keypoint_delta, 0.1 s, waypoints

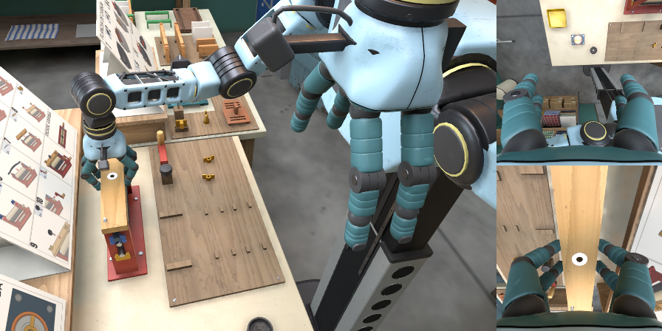R -259 641 605, -1 100 1, -96 0 -27, 43, tips 19 -29 130, 19 30 131, -19 30 131, -19 -29 131. L 98 218 232, 0 100 0, -22 0 98, 112, tips 19 66 131, 19 -66 131, -19 -66 131, -19 66 131. Base. Camera 1636, 5 69 72, 100 -7 0

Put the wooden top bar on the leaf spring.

R501502500485500494512500503t500525492i500459481m500459481r500538483 L500500499500500501500500501 B500500500
